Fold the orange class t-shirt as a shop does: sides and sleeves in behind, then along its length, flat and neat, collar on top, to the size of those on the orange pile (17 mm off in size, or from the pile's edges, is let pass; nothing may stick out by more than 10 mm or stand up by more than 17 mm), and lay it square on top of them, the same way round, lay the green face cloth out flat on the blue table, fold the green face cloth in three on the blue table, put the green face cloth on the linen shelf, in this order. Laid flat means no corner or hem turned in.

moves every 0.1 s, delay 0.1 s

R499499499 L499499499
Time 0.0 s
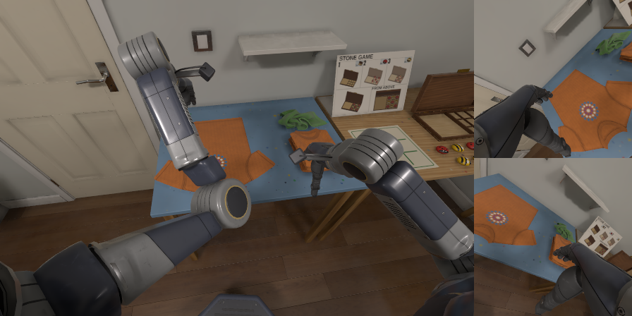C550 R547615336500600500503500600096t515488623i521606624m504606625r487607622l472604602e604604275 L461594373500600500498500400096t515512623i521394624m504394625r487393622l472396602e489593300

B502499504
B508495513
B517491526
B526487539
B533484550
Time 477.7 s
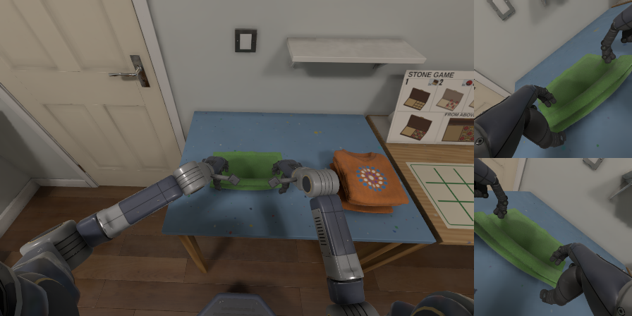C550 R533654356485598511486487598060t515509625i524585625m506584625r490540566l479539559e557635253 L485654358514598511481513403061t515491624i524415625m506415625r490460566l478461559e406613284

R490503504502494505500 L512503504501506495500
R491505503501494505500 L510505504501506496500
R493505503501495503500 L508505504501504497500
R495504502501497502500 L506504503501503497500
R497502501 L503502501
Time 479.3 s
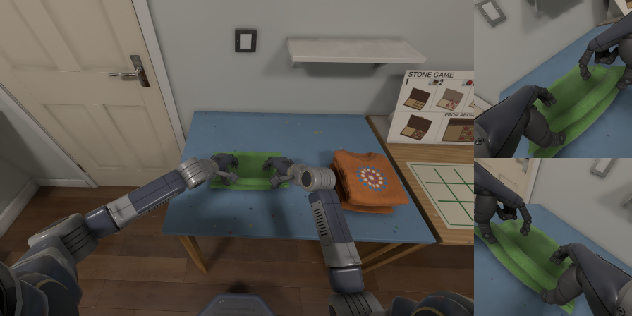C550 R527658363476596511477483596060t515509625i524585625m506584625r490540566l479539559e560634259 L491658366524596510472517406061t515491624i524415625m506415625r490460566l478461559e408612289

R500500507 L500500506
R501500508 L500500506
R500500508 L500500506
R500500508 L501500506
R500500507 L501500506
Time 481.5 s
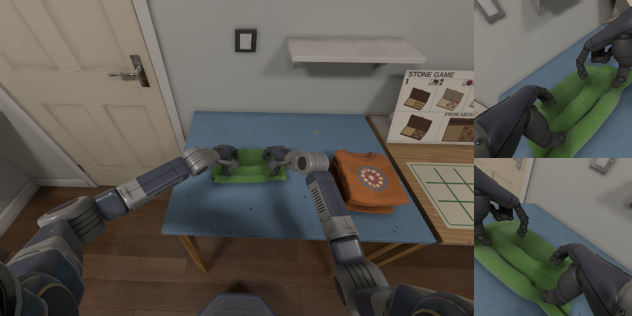C550 R528658375476596512477483596060t515510625i524585625m506584625r490540566l479539559e564631270 L491658375524596510472517406060t515490624i524415625m506415625r490460566l478461559e410608294

R500492486 L498492486
R502487488 L497488488
R504484491t500499500 L496485491
R505484495 L495485495499499500500e493492502
R506485498500501499500 L494486497499499501500
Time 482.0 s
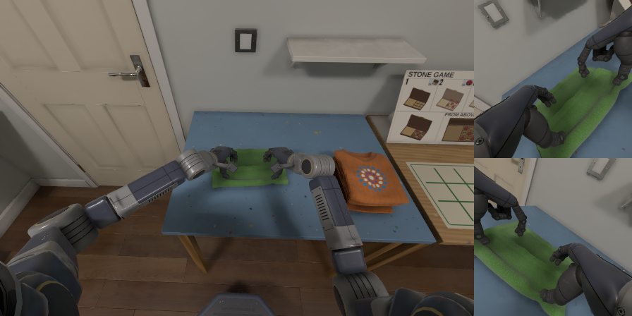C550 R529653370476596512477483596060t515510625i524585625m506584625r490540566l479539559e563632267 L490653370524596511473517405060t515490624i524415625m506415625r490460566l478461559e406608292

R507486499499502498500 L493486498499498502500
R509486499498503497500 L491486499499497503500
R510487499498504496500 L490486499499496505500
R510487499498505495500 L489487499498495506500
R511488499498505494500 L489488499498495506500
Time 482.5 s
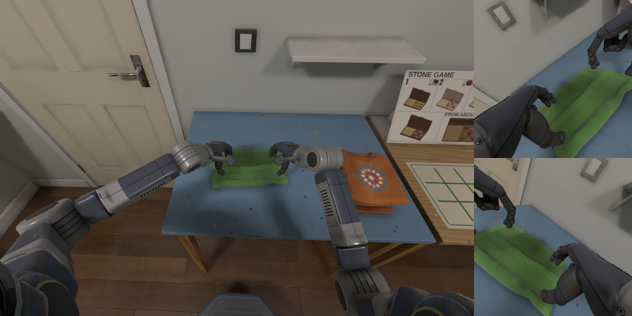C550 R534645369482598511481486597060t515509625i524585625m506584625r490540566l479539559e565631270 L485645369518598510477514404060t515490624i524415625m506415625r490460566l478461559e404604294

R511489499498505494500 L488488500498495506500
R509491499498505495500 L490491499498496505500
R507493499498504496500 L493494499499497504500
R504496499 L496496499499498502500
hold
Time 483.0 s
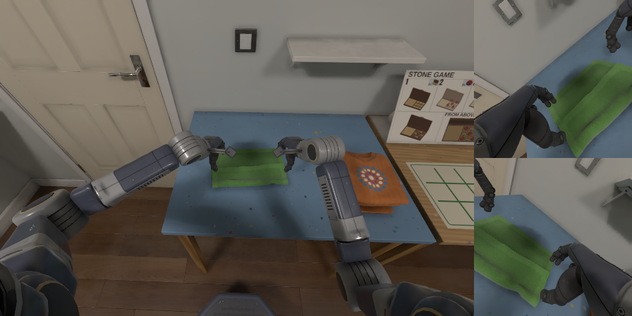C550 R539641369492599508489491599060t515509625i524585625m506584625r490540566l479539559e566629273 L479641369509599507484509402060t515490624i524415625m506415625r490460566l478461559e404601296

hold
hold
R500500498
R500500496 L501500497 B502499501
R501499494 L501500495e498498500 B504499502
R502499492 L501500493500501500500 B506498503
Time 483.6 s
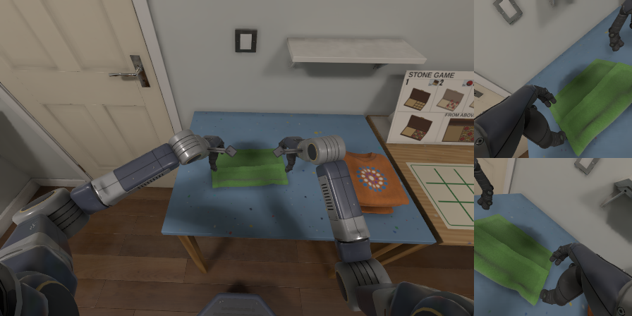C550 R539641368492599508489491599060t515509625i524585625m506584625r490540566l479539559e565630273 L479641368509599507484508402060t515490624i524415625m506415625r490460566l478461559e404600297

R501500491500501500500 L501500492 B508497504
R501500488 L501500490500501500500 B510496505
R501500486500501500500 L502499489 B512496506
R502500485500502500500 L502499488500501500500 B513496506
R502499484 L501500486500502500500 B513496507
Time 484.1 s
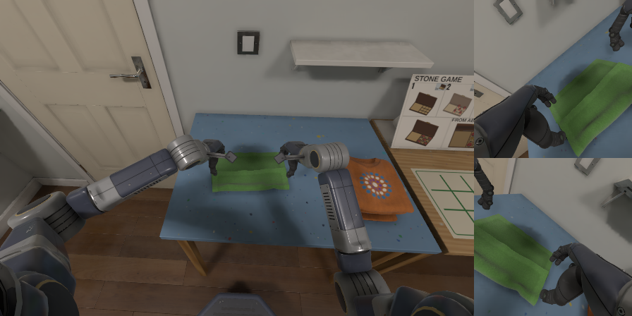C550 R540641362492599508491491599060t515509625i524585625m506584625r490540566l479539559e563632267 L480641363509599507482509402060t515490624i524415625m506415625r490460566l478461559e402602294

R501499483500501500500 L501500486 B514496507
R500499482500501500500 L501499485500501500500 B515495507
R501500483500502500500 L501499486500502500500 B515495507
R502500483 L502500486e496499497 B514495508
R501500483499501500500 L502500486500501501500e496499497 B513495507
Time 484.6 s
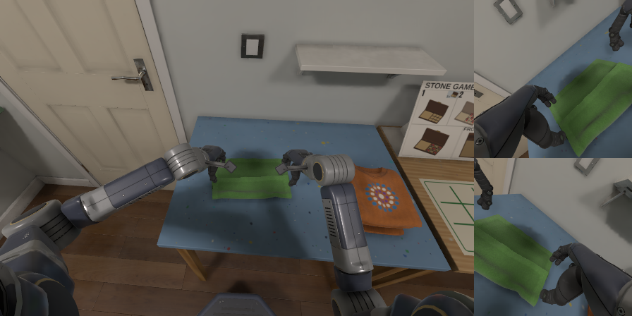C550 R540641353492599509494491599060t515509625i524585625m506584625r490540566l479539559e560634258 L481641356509599507479509403060t515490624i524415625m506415625r490460566l478461559e400603291

R500499484500501500500 L501499487500501500500 B513496507
R501499486500501500500 L501499488500502500500 B512496506
R501500488 L500500489 B511497505
R500500489500501500500 L500500491 B509497504
R500499491500501500500 L501499492 B507498504
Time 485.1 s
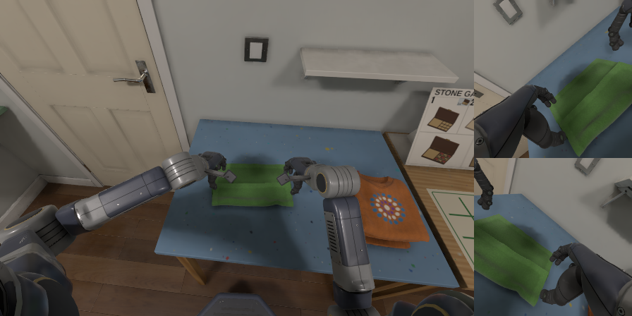C550 R541641346492599509495491599060t515509625i524585625m506584625r490540566l479539559e557636251 L481641350509599507477509403060t515490624i524415625m506415625r490460566l478461559e399604288

R500499493 L500499494500501500500 B505498503
R501499495 L500499496 B503499502
hold
R500500499
hold
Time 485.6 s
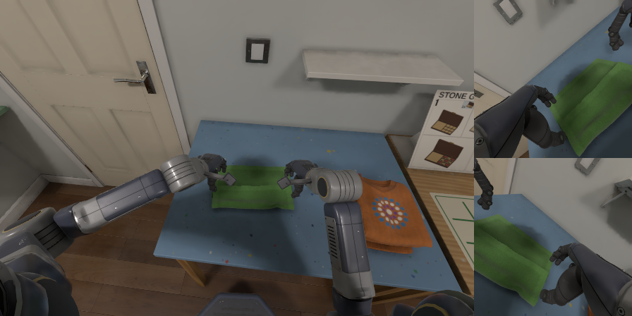C550 R541641344492599508496491600060t515509625i524585625m506584625r490540566l479539559e556636250 L481641349509599507476509403060t515490624i524415625m506415625r490460566l478461559e399604287

hold
R500500499i500499500m500499500 L500500499t500499500i500501500m500501500
R501503497500500499500t500508500i500491500m500491500 L500503495500497501500t500491500i500510500m500509500
R502506494499500497500t500511500i500488500m500488500 L500506490499494503500t500493500i500508500
R503510492498501496500t500511500m500494500 L500510486499492504500i499502500m500502500r500500499
R503513491498501496500t501505499i500498499m500498499 L499514485499490504500i500502500m500502500r500501500
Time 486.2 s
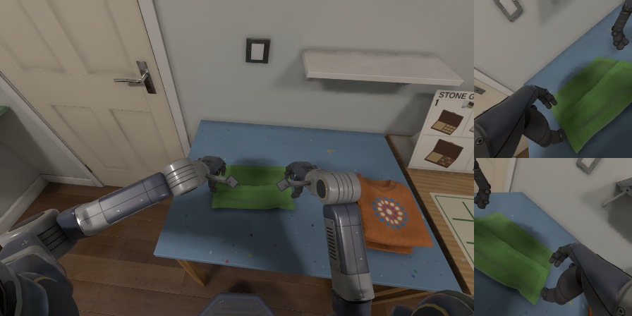C550 R542643343495600507496492600043t515517625i524575626m506575625r490540566l479539559e555636248 L481643346506600506482507402046t515484624i524423625m506423625r490460566l478461559e401607287

R503516490499500497500t500501500i500499500m500498500 L499516485499492503500t500497500i500505500m500505500r500501500
R502516490499500498500t501504499i500497500m500497500 L499516486499494503500t500497500i500505500m500505500r500500501
R500517491t501512498i499492499m500493499r500501498l500500498 L499517487t500496500i500504500m500504500e502506494
R500518492t500503500i500499500m500499500r500501500l500499500 L499518488500499501500t500495499i500502499m500502499r500499499e499505492
R500518493t499497500i500502500r500500501l500500501 L499518491t500498500i500501500m500501500r500499500e498505491
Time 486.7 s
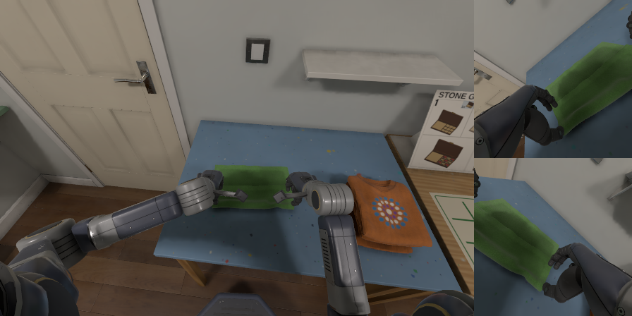C550 R543652338499600505496495600028t516527623i523569625m506570624r490540565l479539558e550636239 L480652339500600505493505400038t515480624i524427625m506427625r490460566l478461559e403612283

R499516495t499493501 L499516495t500496500i500503500m500503500r500500499e499504493
R500514497 L500513497t500502501i500498501m500499501r500500501e500503496
R501510499 L500510498t500501500i500499500m500499500
R500505499 L500506499
R500501499
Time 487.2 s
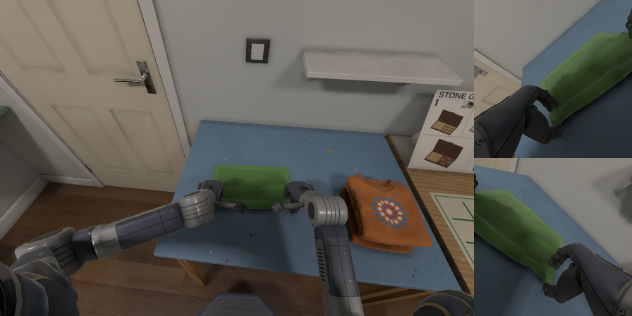C550 R543660337499600505496495600036t515521624i523572625m506572625r490540566l479539560e548635235 L480660337500600505493505400036t515479624i524427625m506427625r490460566l478461559e403614281

hold
hold
R500500499 Lr500500499
R500502499 L500500500
R500503499 L500501500
R500502500 L500501499
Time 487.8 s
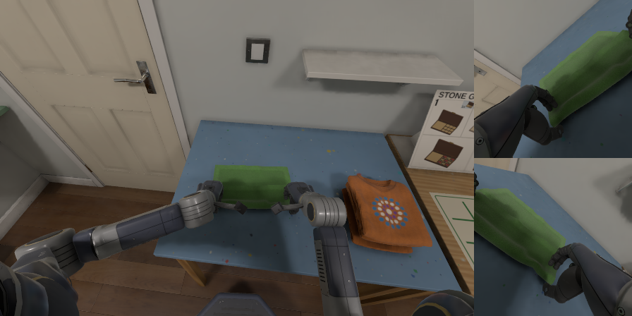C550 R542661337499600505496495600036t515521624i523572625m506572625r490540566l479539560e547635234 L480660337500600505493505400036t515479624i524427625m506427625r490460566l478461559e403614281

R500502500 L500501499
R500503499 L500501499
R501503499 L500501499
R501503499 L500502499
L501503499
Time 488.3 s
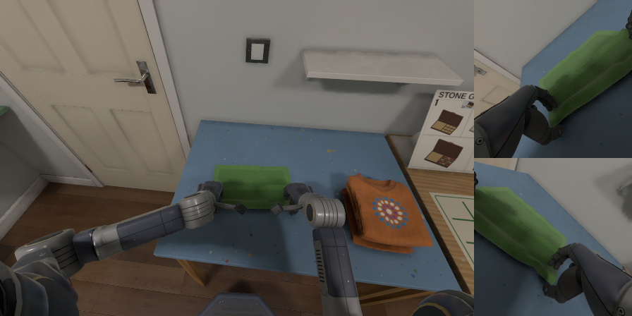C550 R543662337499600505496494600036t515521624i523572625m506572625r490540566l479539560e547635234 L480661337500600505493505400036t515479624i524427625m506427625r490460566l478461559e403614281

L501502499
R500502499 L500502499
Rm500501500 L500503499
Rm500501501
hold
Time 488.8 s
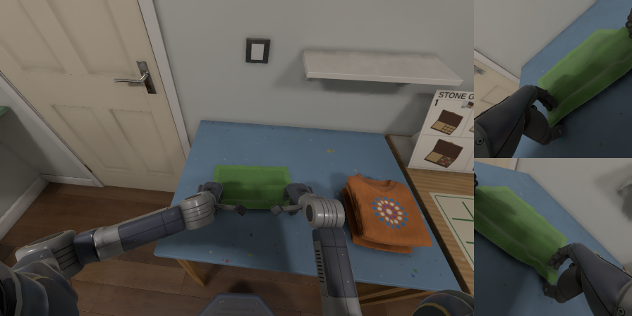C550 R543662337499600506496494600036t515521624i524572626m506572625r490540566l479539560e547635234 L480662338500600506493506400036t515479624i524427625m506427625r490460566l478461559e404614280

Ri501500501m500501501 Lm500501501
hold
Li500500501
R500501500t500505500i500494500m500496500 L500502500t500496500i500504500m500505500
R500501501i500493499m500495500 L500502501i500505500m500506500
R500502501i500493499 L501501501i500506500
R500502501t500504500i500493499m500495500 L501501501t500497500i500505500m500505500
R500501501t500504500i500495500m500496500 L500502501t500497500i500505500m500505500
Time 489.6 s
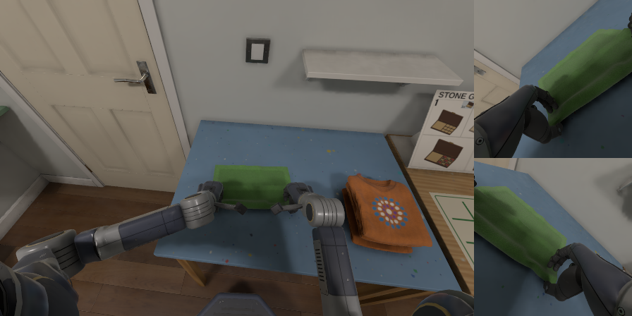C550 R543662338499600506496494600025t515526624i524565625m507567625r490540566l479539560e548635235 L480662338500600506493506400027t515475624i524433626m506433625r490460566l478461559e404614281

R500501501i500496500m500496500 L500502501t500497500i500506500m500505500
R500502501t500504500i500495500m500496500 L500501501t500497500m500505500
R499503501t500504500i500495500m500496500 L501502501t500497500i500506500m500505500
R499503502t500504500i499495500m500496501 L501502501t500496500i500506500m500505500
R500503502t500506500i499495500m500496501 L500502501t499496500i500506500m500505500
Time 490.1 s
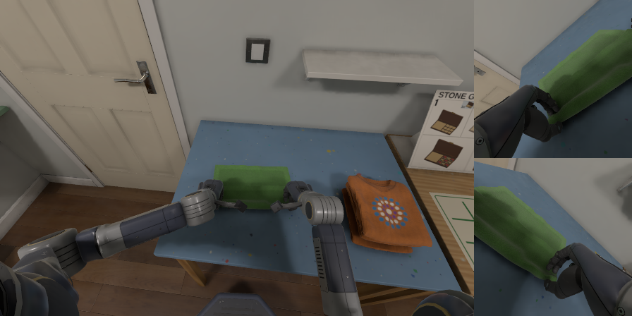C550 R543662339499600506496494600015t515530625i524559625m507561625r490540566l479539560e549636236 L480662340500600506493506400016t516471624i524440626m506440625r490460566l478461559e404614282

R500503501t500506500i500495500m500496501 L500502501t499496500i500507499m500505500
R500503501t500507499i500495500m500495500 L500503501t499496500i500507499m500505500
Rt500503499i500494500m500494500 L500503501t500495500i500507500m500505500
R499504500i500494500m500494500 L500502500t500494500i500506500m500505500
Ri500493499m499499500 Lt500498500i499506499m500506500
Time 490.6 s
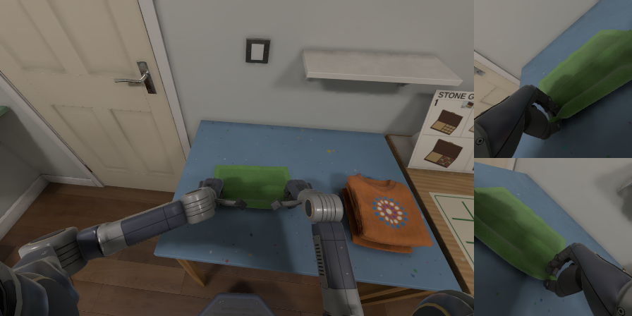C550 R543662341499600506496494600012t515528626i524553626m507556626r490540566l479539560e549636238 L480662341501600506493506400008t515470625i525448626m507445626r490460566l478461559e404614282

R499504499t500512497i499496498m499497498r500500499l500500499 Lt500497499i499501499m500506499
R499503498t501520495i498494497m499493496r500500497l500500498 Lm500507499
Rt502527492i497491496m499490495l501500497 L500502498t500488497i499505498m499503498
Rt502527491i497489495m499489495r500500497 Lt501480495i498508497m499505497r500500498l501500498
Ri497489496r500500497l501501497 Lt502473492i497510496m498508495r500500497
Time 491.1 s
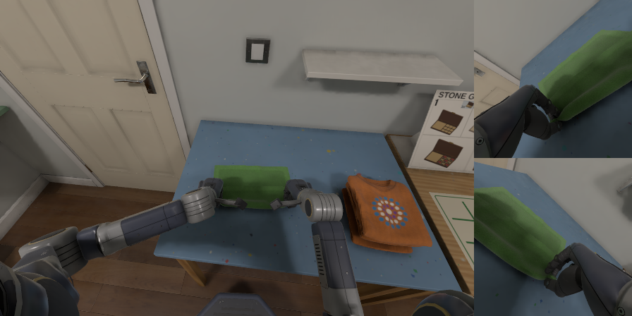C550 R543662341499600506496494600005t517533625i524551625m506554625r490540563l479539557e549636238 L480662341501600505493505400005t515470625i524451625m506450625r490460565l479461559e404614282

Rm500491496r500500497 Lt502473491i497510496m499508495l501499497
Rr500500497l500500498 Lr500500497
Rr500500497l500500498 Lr500500497l501500498
Rm499490496l500500498 Lt502474491m499508496l500500498
Rr500501497l500501498 Lr500500497l500500498
R499501499499500499500l500501498 L500500500i496510496l500500498
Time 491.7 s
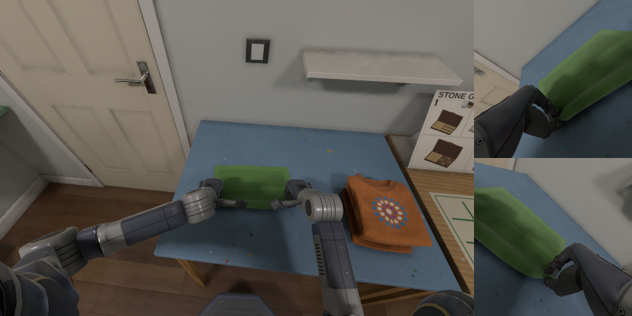C550 R543662341499600506496494600005t517533625i525550626m506554625r490540559l479540553e549636238 L480662341501600505493505400003t515469625i524452625m505451625r490460560l479460554e404614282

R499498500 L500496501r500499497l500499498
R499493501498500500500r499501499l500501498 L500491503l500499498
R499488503498499500500i496489496 L501487505499500500500r500499498
R500484506497499500500r499501499 L500484506498500500500r500499498l500499499
R501483507496500500500t500524492r500502499 L500483507496500501500t503474491l500499499
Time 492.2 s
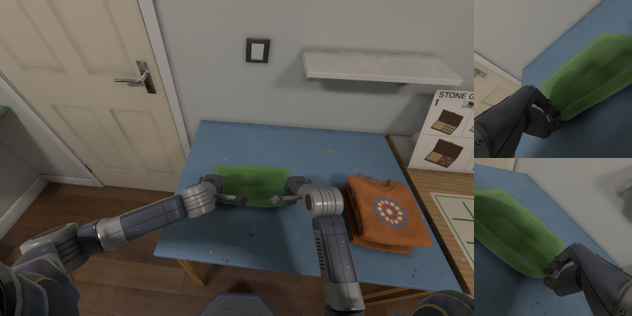C550 R542657342500600502496498600004t518533625i524550626m506553625r490542556l478542551e553636243 L480657343500600503493503400002t515469625i522452625m505451625r490459557l478459552e405613284

R500484508496500500500 L501484508496500501500r499499499
R500485509495500500500m499490495 L501485510495500500500r499499499
R500486511495500500500i497488495 L500486511495500500500
R500487512495500499500 L500487511496500500500e504488516
R500488512495500500500t500525491 L500488512496500500500r500499500
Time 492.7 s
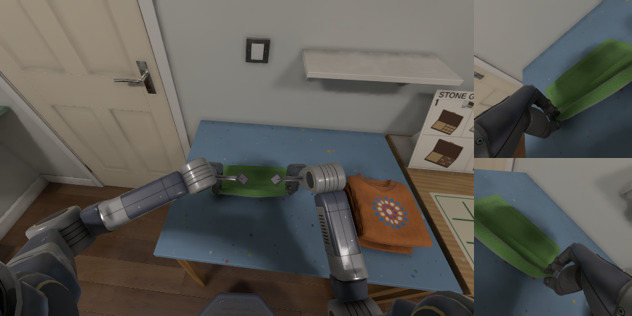C550 R542650347501600493496507600003t518533625i525550626m505553625r490543556l478542551e560634259 L480649348500600494493494400002t515468625i522452625m505451625r490458556l478458551e407608292

R501489513495500500500m500490495 L500489513495500500500
R501490514495500500500 L500491514495500501500
R500491515495500500500 L501491515495500501500
R500492516495500500500 L501492516495500500500
R500494516495500500500m499489495 L500495516494500500500
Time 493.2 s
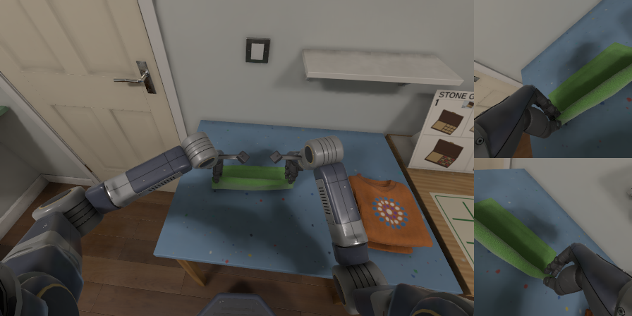C550 R542644355501599483496517598003t518533625i525550626m506553625r490543556l478542551e564629275 L480644356499599484493484401002t515469625i522452625m505451624r490457556l478458551e411602300

R501497516495500500500 L500496516494500500500m500508496
R500499515495500500500 L500498515495500500500
R500499512496500500500 L500499512496500500500i498510496
R500499509497500500500 L501499509497500500500
R500499506498500500500 L500499506e504492507
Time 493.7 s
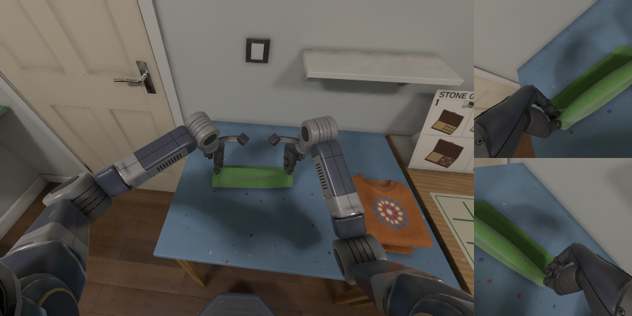C550 R543644363501597474496526597003t518533626i525550626m505552625r490543556l478542551e565623285 L480643363499597475493475403002t515469626i523452625m506451624r490457556l478458551e415598305

Le502495504
hold
L500499499500500500500
L500499499
hold
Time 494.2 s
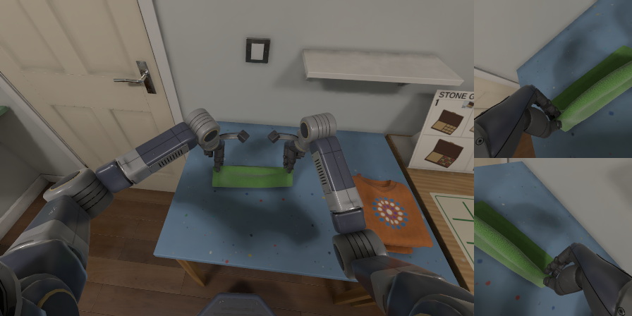C550 R542644364501596473496527596003t518533626i525550626m505552625r490543556l478542551e565622286 L480643364499597474493474404002t515469626i523452625m506451624r490457556l478458551e415597306

hold
hold
hold
hold
hold
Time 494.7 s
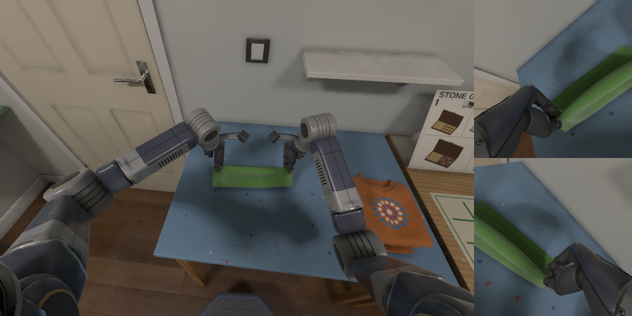C550 R542644363501596474496526596003t518533626i525550626m505552625r490543556l478542551e565622286 L480643364499597474493474404002t515469626i523452625m506451624r490457556l478458551e415597306

hold
hold
hold
R500500502499500499500 L500500502499500501500
R501501506497501499500 L500502506497500501500
